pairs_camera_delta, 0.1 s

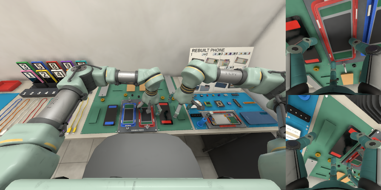R 195 75 534, 0 67 74, -100 3 -2, 99, tips 0 -58 147, 50 29 146, -50 29 147. L 42 81 579, 0 64 77, -94 25 -21, 93, tips 0 54 147, 47 -27 146, -47 -28 146. Base. Head 0 48. Camera 517, 0 -67 -75

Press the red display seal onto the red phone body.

R: position x=+0 y=+0 z=+0 grip=+1 thumb thumb_x=+0 thumb_y=+0 thumb_z=+0 index index_x=+0 index_y=+0 index_z=+0 middle middle_x=+0 middle_y=+0 middle_z=+0 | L: position x=+0 y=+4 z=-1 rotation rx=+0.3 ry=+0.2 rz=-0.1 grip=-15 thumb thumb_x=+0 thumb_y=+1 thumb_z=+0 index index_x=+0 index_y=+0 index_z=+0 middle middle_x=+14 middle_y=+8 middle_z=-1 | base forward=+0 left=+0 turn_left=+0.0
